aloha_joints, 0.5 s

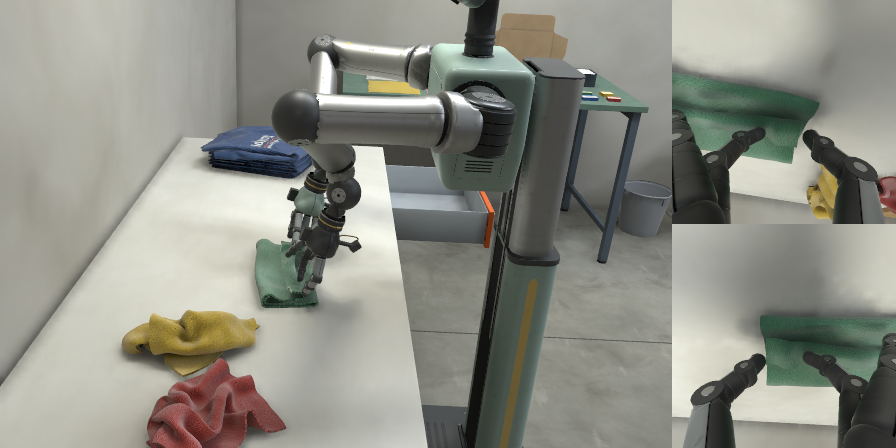R joints 94 29 -122 124 -59 -33 75, 448 -116 847, 33 5 -94, -25 97 -4, 42, tips 0 -30 145, 23 103 129, 0 29 146, -23 102 129. L joints 96 17 -125 129 -69 -33 126, 406 115 849, 34 6 -94, -27 96 -4, 42, tips 0 31 145, 23 -103 129, 0 -29 147, -23 -102 129. Torso joints 756. Base. Camera 339 1507 1625, 0 -91 -41, -100 -2 5
[1.680, 0.294, -2.189, 2.243, -1.212, -0.582, 2.194, 0.34, 0.000, 0.031, 0.145, 0.023, -0.103, 0.129, 0.000, -0.029, 0.147, -0.023, -0.102, 0.129, 1.644, 0.504, -2.132, 2.164, -1.035, -0.571, 1.305, 0.33, 0.000, -0.030, 0.145, 0.023, 0.103, 0.129, 0.000, 0.029, 0.146, -0.023, 0.102, 0.129, 0.756, 0.000, 0.000, 0.000]

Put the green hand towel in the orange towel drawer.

[1.721, 0.336, -2.143, 2.280, -1.214, -0.469, 2.146, 0.33, 0.000, 0.031, 0.145, 0.023, -0.102, 0.130, 0.000, -0.029, 0.146, -0.023, -0.102, 0.129, 1.683, 0.515, -2.099, 2.191, -1.094, -0.459, 1.366, 0.33, 0.000, -0.031, 0.145, 0.023, 0.103, 0.130, 0.000, 0.029, 0.146, -0.023, 0.102, 0.129, 0.756, 0.000, 0.000, 0.000]
